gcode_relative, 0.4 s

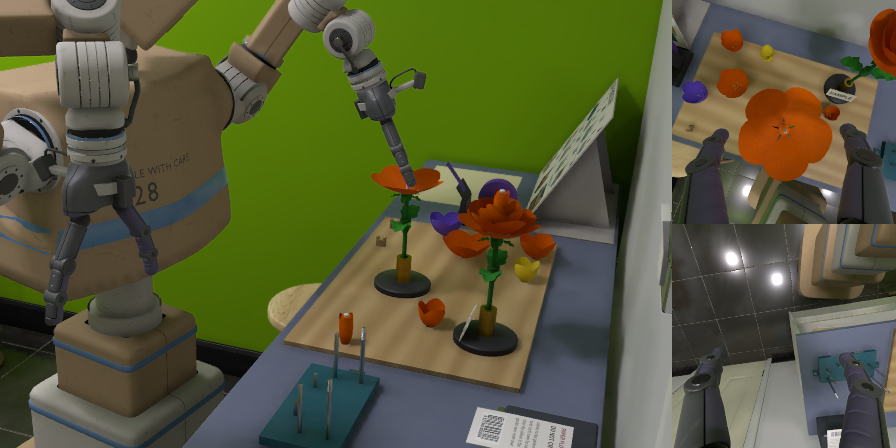R 332 -364 235, 0 0 -100, 0 100 0, 126, tips 0 -74 146, 0 74 147. L 401 257 231, 39 20 -90, 51 -86 3, 126, tips 0 74 147, 0 -74 147. Base. Camera 963 -981 651, -45 81 -36, 87 50 4

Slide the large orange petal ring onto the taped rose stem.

T2 G91 G1 X0.0 Y-0.3 Z23.2
